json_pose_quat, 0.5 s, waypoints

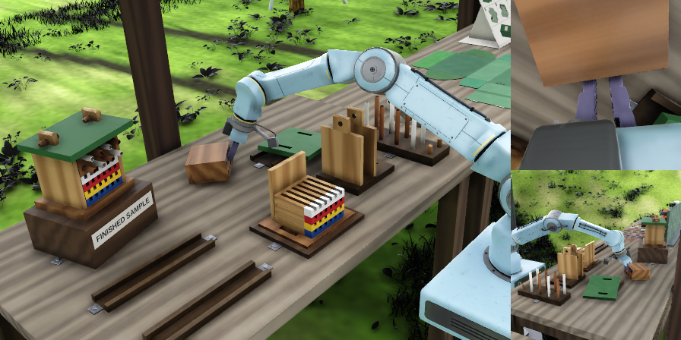R 787 152 57, 30 27 -91, 66 -75 0, 14. Base. Camera -295 1087 771, 64 -60 -47, -71 -70 -8
{"arm": {"position": [0.787, 0.152, 0.057], "rotation": [0.072, -0.915, -0.348, -0.193], "gripper": 0.014}, "base": [0.000, 0.000, 0.000]}

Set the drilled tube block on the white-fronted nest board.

{"arm": {"position": [0.749, 0.159, 0.109], "rotation": [0.064, -0.925, -0.318, -0.199], "gripper": 0.000}}
